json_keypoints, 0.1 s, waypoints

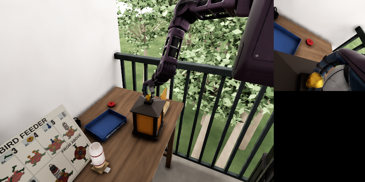R 452 -160 997, 0 0 -100, 94 -34 0, 25, tips 12 20 104, 20 57 105, 6 57 106, -9 36 47, -19 35 42. Base. Camera 127 430 1450, 47 -70 -53, -84 -54 -4
{"arm": {"points": [452.2, -160.1, 1117.1, 431.0, -152.5, 997.1, 473.3, -167.8, 997.1], "thumb": [12.2, 19.6, 104.5], "index": [20.4, 57.1, 105.1], "middle": [5.8, 57.2, 105.5], "ring": [-8.9, 35.8, 47.0], "little": [-18.5, 35.0, 42.3]}, "base": [0.0, 0.0, 0.000]}

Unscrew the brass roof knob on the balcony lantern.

{"arm": {"points": [452.3, -159.9, 1117.0, 430.2, -146.0, 997.1, 474.1, -173.5, 997.0], "thumb": [12.2, 15.6, 104.5], "index": [20.4, 62.1, 105.1], "middle": [5.8, 62.2, 105.5], "ring": [-9.1, 36.0, 47.0], "little": [-18.2, 35.0, 42.2]}, "base": [-0.4, -0.3, 0.000]}
